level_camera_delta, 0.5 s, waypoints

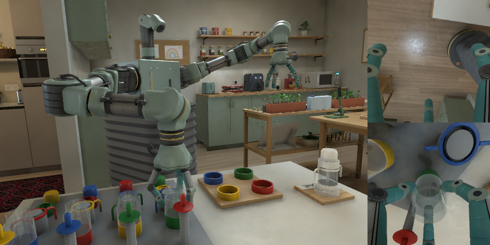R -34 297 577, 0 100 0, 96 0 27, 51, tips 0 -33 146, 29 17 146, -29 16 146. L 444 36 1143, 0 100 0, -60 0 -80, 142, tips 0 82 147, 71 -41 147, -71 -41 147. Base. Camera 373, -1 17 99, 100 4 0

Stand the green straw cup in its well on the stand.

R539460544500481500485t500509497i489493496m512493496 L500500500500500500500 B500500501
